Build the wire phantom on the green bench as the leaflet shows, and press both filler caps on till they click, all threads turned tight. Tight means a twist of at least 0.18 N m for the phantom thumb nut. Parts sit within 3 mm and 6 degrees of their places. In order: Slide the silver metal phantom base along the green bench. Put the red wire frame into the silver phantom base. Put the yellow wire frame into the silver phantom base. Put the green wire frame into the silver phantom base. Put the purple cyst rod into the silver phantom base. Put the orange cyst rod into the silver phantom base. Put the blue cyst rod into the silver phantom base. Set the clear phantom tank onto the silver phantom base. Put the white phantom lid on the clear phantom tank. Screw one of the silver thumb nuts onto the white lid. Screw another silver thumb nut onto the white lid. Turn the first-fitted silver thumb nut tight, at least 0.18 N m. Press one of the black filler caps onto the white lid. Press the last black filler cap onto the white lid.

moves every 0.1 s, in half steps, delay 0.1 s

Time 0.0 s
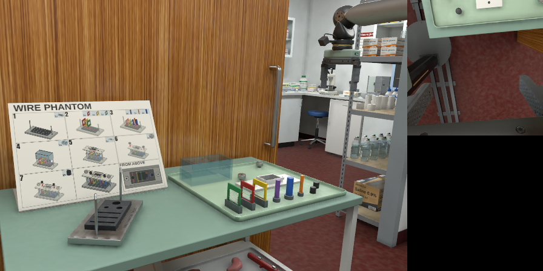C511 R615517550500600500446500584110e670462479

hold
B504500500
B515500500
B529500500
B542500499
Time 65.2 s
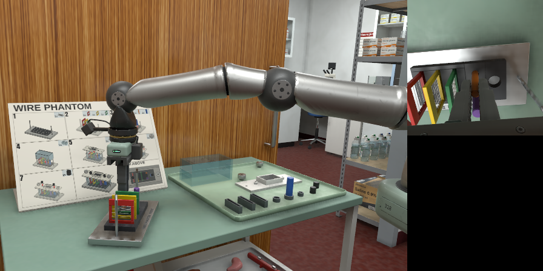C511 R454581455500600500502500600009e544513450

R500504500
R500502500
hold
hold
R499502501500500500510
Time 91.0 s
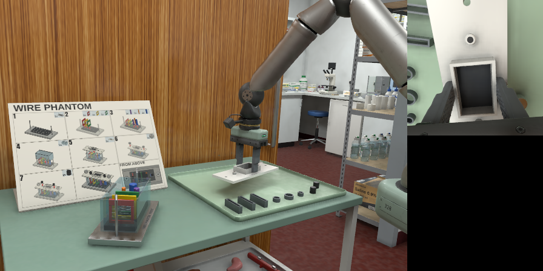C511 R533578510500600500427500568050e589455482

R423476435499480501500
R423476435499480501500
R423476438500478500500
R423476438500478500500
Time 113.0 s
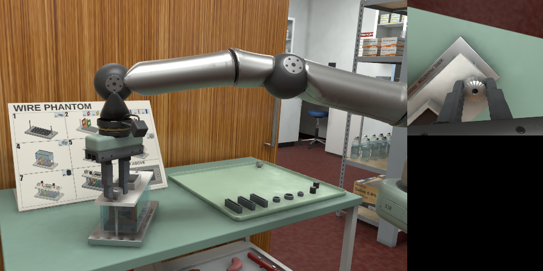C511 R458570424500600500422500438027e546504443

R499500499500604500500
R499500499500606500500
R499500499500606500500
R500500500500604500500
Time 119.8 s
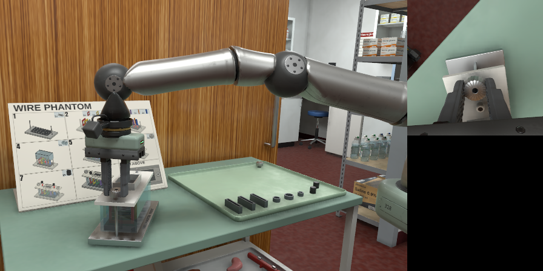C511 R458570424500600500403500523025e546504441

R499500499500604500500
R499500499500604500500
R499500499500606500500
R499500499500606500500
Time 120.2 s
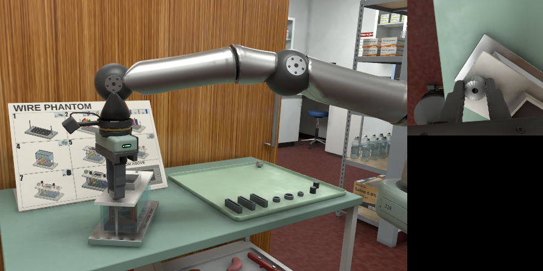C511 R458570424500600500449500586025e546503440

R499500499500604500500
R499500499500604500500
R499500499500604500500
R499500499500604500500
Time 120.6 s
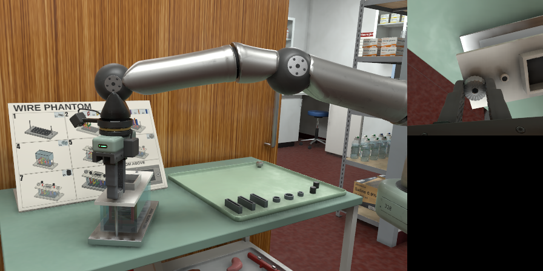C511 R458570424500600500537500593025e547502438

R499500499500606500500
R499500499500606500500
R499500499500604500500
R500500500500604500500
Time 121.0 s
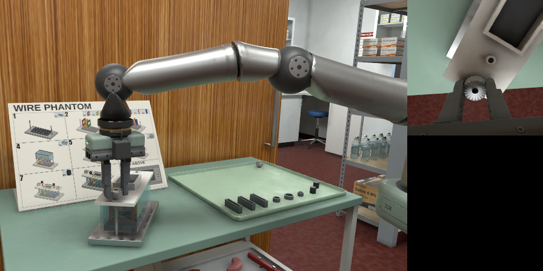C511 R458570424500600500589500546025e547502436

R500500500500604500500
R500500500500604500500
R499500499500604500500
R500500500500604500500
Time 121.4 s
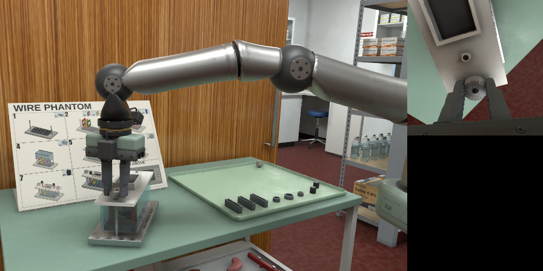C511 R458570424500600500595500468025e547501434

R500500500500602500500
R500500500500586500500
R500500500500562500500
R500500500500534500500
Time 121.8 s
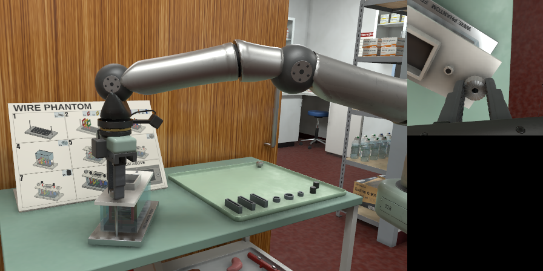C511 R458570424500600500552500415025e548501432

hold
hold
R500500500500476500510
R500500500500448500500
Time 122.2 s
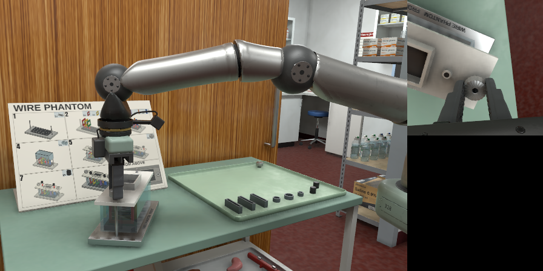C511 R458570424500600500546500411027e548501432

R500500500500422500500e495504512
R500500500500404500500
R499500501500398500500
R500498500500396500500
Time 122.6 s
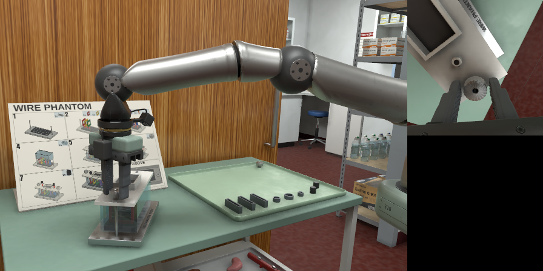C511 R458570424500600500594500465035e547502434

R500500500501396499500
R500500500500396500500
R500500500500396500500
R500500500500396500500
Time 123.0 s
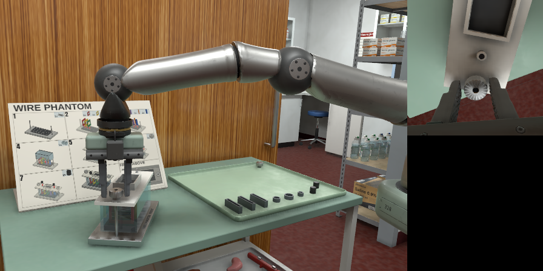C511 R458570424500600500590500544035e547502436

R500500500500396500500
R500500500500396500500
R500500500500396500500
R500500500500396500500
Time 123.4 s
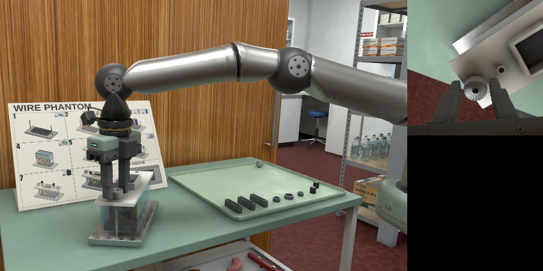C511 R458570424500600500540500591035e547502437

R500500500500396500500
R500500500500396500500
R500500500501396499500
R500500500501394499500
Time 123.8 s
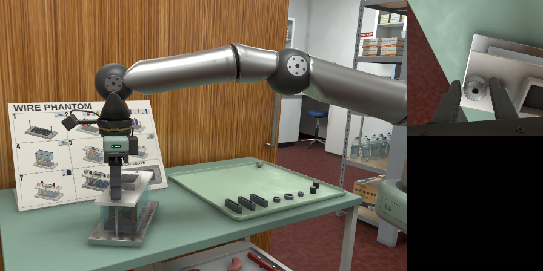C511 R458570424500600500462500592035e547503439

R500502500500396500500
R500500500499396501500
R500498500500396500500
R500500500500396500500e499504511
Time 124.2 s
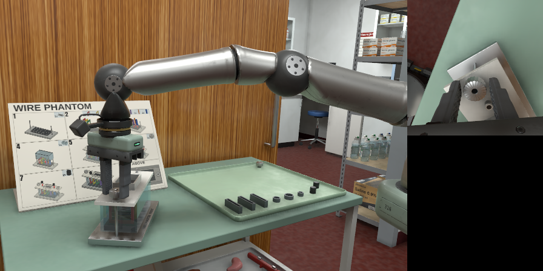C511 R458570424500600500407500536035e546504440

R500502500500396500500
R501500501500396500500
R501500499500396500500
R500500500500396500500
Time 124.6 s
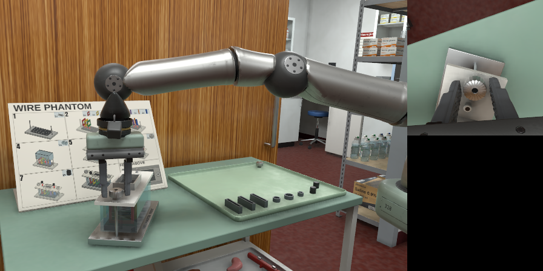C511 R458570424500600500409500458035e546504442

R500500500500396500500
R499500499500398500500
R500500500500416500500
R500500500500442500465
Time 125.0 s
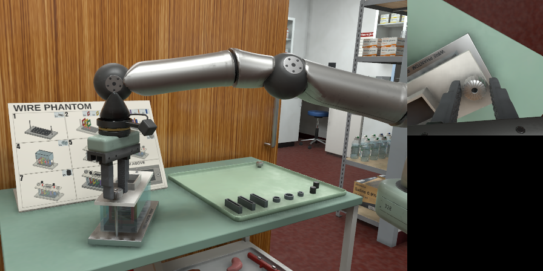C511 R458570424501600500465500406035e546505443

R500498500499490501500
R499500499499540501500
R500500500500576500500
R500500500500596500500
